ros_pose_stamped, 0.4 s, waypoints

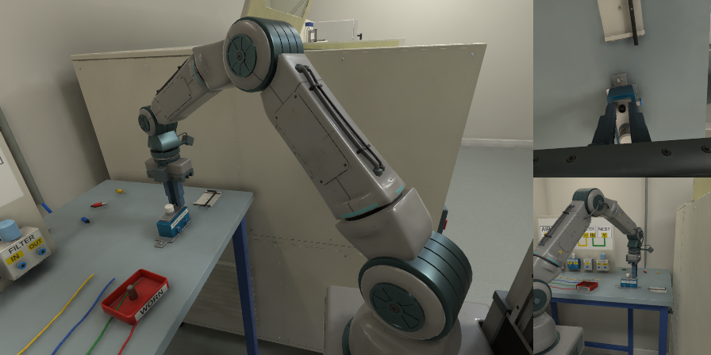R 573 -281 72, 0 0 -100, -99 15 0, 16. Base. Camera 184 312 453, 20 -87 -44, -98 -20 -5
pose: {position: {x: 0.5734, y: -0.2806, z: 0.0717}, orientation: {x: 0.653, y: -0.758, z: 0.000, w: 0.000}}
gripper: {position: 0.0159}
base: {forward: 0.0000, left: 0.0000, turn_left: 0.000}

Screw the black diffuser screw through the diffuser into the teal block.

pose: {position: {x: 0.5727, y: -0.2817, z: 0.0714}, orientation: {x: 0.903, y: -0.429, z: -0.001, w: 0.001}}
base: {forward: -0.0001, left: 0.0000, turn_left: 0.000}
